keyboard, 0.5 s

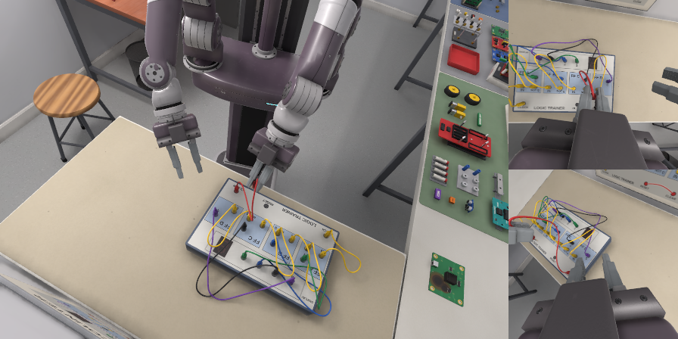R -82 584 375, 31 76 -57, -93 10 -36, 35. L 75 568 339, -30 87 -39, -84 -5 54, 11. Base. Camera 806, 10 83 55, 99 -12 0

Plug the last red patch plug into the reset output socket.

R> a109 f9 w34 i9 e10 j5 L> d64 f39 w61 k6 q1 j1 x11
